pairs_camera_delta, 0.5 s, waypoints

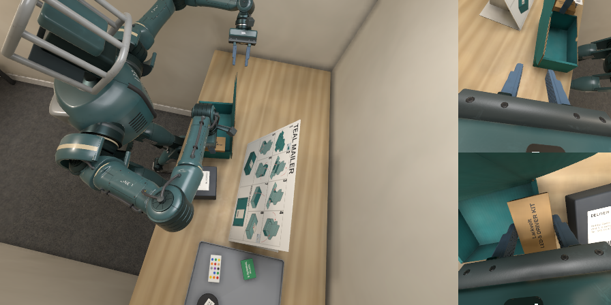R -62 -36 836, 7 39 92, -5 92 -38, 59. L 46 -375 888, -9 95 30, -100 -9 -2, 40. Base. Camera 1655, 4 -40 -92

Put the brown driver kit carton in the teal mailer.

R: position x=+0 y=-137 z=+67 rotation rx=-1.1 ry=+1.0 rz=-0.3 grip=-2 | L: position x=+0 y=+0 z=+0 rotation rx=-0.1 ry=+0.0 rz=+0.0 | base forward=+0 left=+0 turn_left=+0.0
